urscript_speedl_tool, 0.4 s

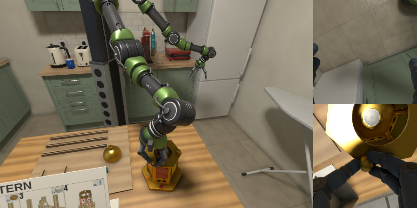R -6 463 338, 1 100 -1, 98 -1 -19, 8, tips 0 -14 145, 12 11 146, -12 11 145. L 395 530 1305, 0 100 0, -95 0 31, 126, tips 0 75 145, 12 -74 147, -12 -74 147. Base. Camera 1484, 1 54 84, 100 -1 0

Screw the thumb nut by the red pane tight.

speedl(in_tool([-0.002, -0.001, 0.001, 0.01, 0.00, 0.06]), a=5) # right
rq_move(221) # right
set_thumb([0.000, -0.019, 0.004]) # right
set_index([0.000, 0.013, 0.002]) # right
set_middle([0.000, 0.013, 0.002]) # right
speedl(in_tool([0.001, -0.001, 0.000, 0.00, 0.00, 0.00]), a=5) # left
rq_move(0) # left
set_thumb([0.000, 0.000, 0.000]) # left
set_index([0.000, 0.000, 0.000]) # left
set_middle([0.000, 0.000, 0.000]) # left
set_base([0.000, 0.000, 0.000])
